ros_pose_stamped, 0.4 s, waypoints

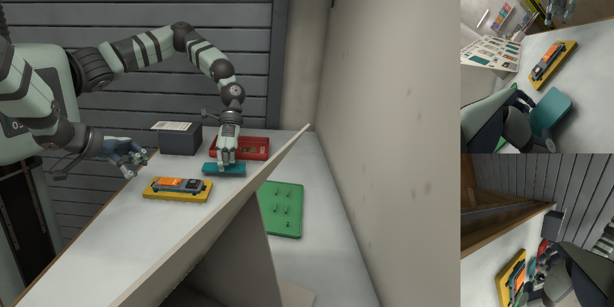R 334 86 55, 74 21 -64, -28 96 -1, 28, tips 13 11 90, 13 67 92, 5 37 62, -8 34 55. L 468 247 17, 1 -1 -100, -30 95 -1, 28, tips 13 -12 91, 13 -68 91, 5 -37 53, -8 -36 47. Base. Camera 773 -390 376, -37 83 -41, 91 41 1
right_pose: {position: {x: 0.3335, y: 0.0859, z: 0.0554}, orientation: {x: -0.130, y: 0.897, z: 0.055, w: 0.420}}
right_gripper: {position: 0.0282}
right_thumb: {thumb_x: 0.0130, thumb_y: 0.0112, thumb_z: 0.0904}
right_index: {index_x: 0.0132, index_y: 0.0674, index_z: 0.0919}
right_middle: {middle_x: 0.0050, middle_y: 0.0365, middle_z: 0.0623}
right_ring: {ring_x: -0.0082, ring_y: 0.0336, ring_z: 0.0553}
left_pose: {position: {x: 0.4679, y: 0.2473, z: 0.0174}, orientation: {x: -0.152, y: 0.988, z: -0.004, w: 0.002}}
left_gripper: {position: 0.0284}
left_thumb: {thumb_x: 0.0127, thumb_y: -0.0115, thumb_z: 0.0912}
left_index: {index_x: 0.0129, index_y: -0.0677, index_z: 0.0913}
left_middle: {middle_x: 0.0053, middle_y: -0.0374, middle_z: 0.0526}
left_ring: {ring_x: -0.0083, ring_y: -0.0359, ring_z: 0.0470}
base: {forward: 0.0000, left: 0.0000, turn_left: 0.000}

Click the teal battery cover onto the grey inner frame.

right_pose: {position: {x: 0.3333, y: 0.0858, z: 0.0555}, orientation: {x: -0.130, y: 0.896, z: 0.055, w: 0.420}}
right_gripper: {position: 0.0283}
right_thumb: {thumb_x: 0.0133, thumb_y: 0.0107, thumb_z: 0.0902}
right_index: {index_x: 0.0132, index_y: 0.0675, index_z: 0.0919}
right_middle: {middle_x: 0.0050, middle_y: 0.0364, middle_z: 0.0618}
right_ring: {ring_x: -0.0083, ring_y: 0.0336, ring_z: 0.0554}
left_pose: {position: {x: 0.4483, y: 0.2025, z: 0.0444}, orientation: {x: -0.148, y: 0.989, z: -0.006, w: -0.006}}
left_gripper: {position: 0.0131}
left_thumb: {thumb_x: 0.0128, thumb_y: -0.0184, thumb_z: 0.0898}
left_index: {index_x: 0.0137, index_y: -0.0599, index_z: 0.0896}
left_middle: {middle_x: 0.0052, middle_y: -0.0375, middle_z: 0.0533}
left_ring: {ring_x: -0.0082, ring_y: -0.0360, ring_z: 0.0469}
